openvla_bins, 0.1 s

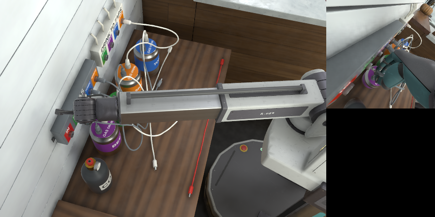R -275 39 1233, -17 61 77, 8 -77 63, 12, tips 14 34 122, 23 61 122, 5 60 122, -8 29 65, -17 32 56. Base. Camera 2155, 0 -49 -87

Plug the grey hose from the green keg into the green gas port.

127 127 129 128 128 128 0 128 128 128 128 128 128 128 128 128 128 128 128 128 128 128 128 128 128
